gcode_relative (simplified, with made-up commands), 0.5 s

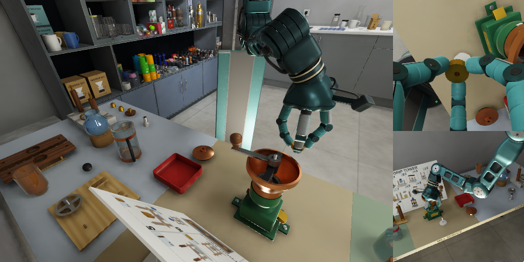R 505 110 171, 16 4 -99, 17 -98 -1, 22, tips 0 -21 151, 15 9 151, -17 10 151. Base. Camera 873 -66 447, -81 -15 -56, -16 99 -3

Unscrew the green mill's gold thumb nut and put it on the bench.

G91 G1 X-33.6 Y30.1 Z-104.8 A-0.9 B5.8 C-4.4 S6.9
M100 (thumb) 0.0 -1.3 0.2
M100 (index) 0.4 0.2 0.4
M100 (middle) -0.3 -0.8 0.0
